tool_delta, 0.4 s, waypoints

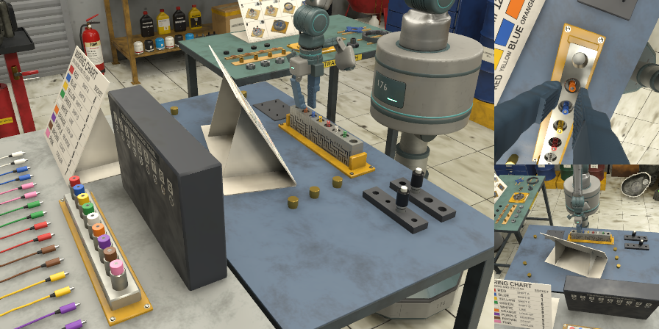R 176 619 1435, 3 100 1, 88 -3 48, 22. Base. Camera 726, -1 50 87, 100 2 0

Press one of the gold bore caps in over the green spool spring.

R352455501501501500518 B500500500
